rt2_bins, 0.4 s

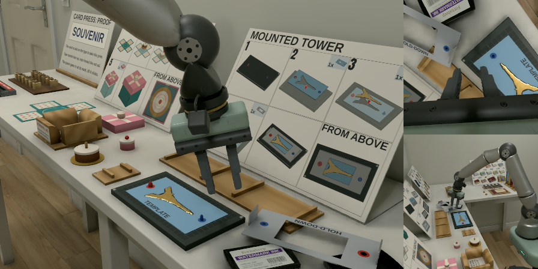R 471 -311 75, 22 -9 -97, -74 64 -23, 31. Base. Camera 59 -741 379, 61 71 -35, 76 -64 1

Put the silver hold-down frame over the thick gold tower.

0 136 97 133 127 110 78 194 128 128 128
